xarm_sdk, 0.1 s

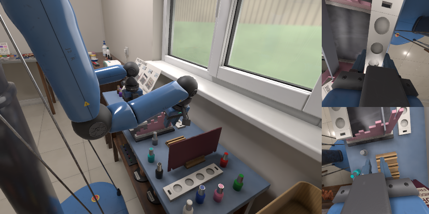R 449 -87 133, 0 41 -91, 100 0 0, 28. L 357 135 103, 0 0 -100, -100 0 0, 52. Base. Camera 112 -607 535, 43 78 -46, 88 -47 3
right.set_servo_cartesian([448.9, -87.0, 133.2, 179.9, -23.9, 90.2])
right.set_gripper_position(253)
left.set_servo_cartesian([356.5, 135.2, 103.2, -179.9, -0.2, -89.9])
left.set_gripper_position(469)
base.move(0.0, 0.0, 0.0)

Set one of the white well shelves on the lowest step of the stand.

right.set_servo_cartesian([448.9, -87.1, 133.2, 179.9, -24.0, 90.2])
left.set_servo_cartesian([357.0, 135.5, 95.4, -179.9, -0.2, -89.9])
left.set_gripper_position(378)
base.move(0.1, -0.1, 0.0)
